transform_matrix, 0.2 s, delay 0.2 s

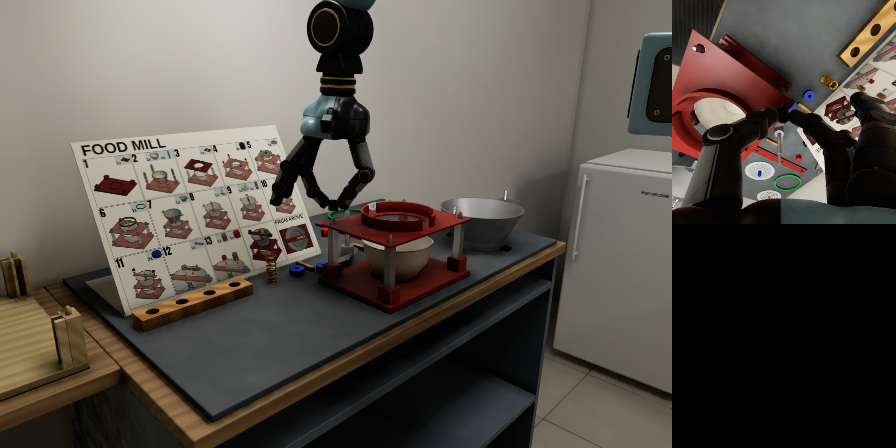R 608 -28 179, 4 1 -100, 95 30 5, 12, tips 0 -20 175, 30 94 176, 0 16 177, -30 95 176. Base. Camera 175 722 393, 47 -83 -29, -87 -50 0
matrix: -0.305 0.951 0.044 0.608 0.952 0.304 0.013 -0.028 -0.001 0.046 -0.999 0.179; gripper: 0.012; thumb: 0.000 -0.020 0.175; index: 0.030 0.094 0.176; middle: 0.000 0.016 0.177; ring: -0.030 0.095 0.176
base: 0.000 0.000 0.000

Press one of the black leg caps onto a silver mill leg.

matrix: -0.305 0.951 0.045 0.608 0.953 0.304 0.013 -0.027 -0.001 0.046 -0.999 0.171; gripper: 0.001; thumb: 0.000 -0.013 0.173; middle: 0.000 0.005 0.173; ring: -0.030 0.094 0.176
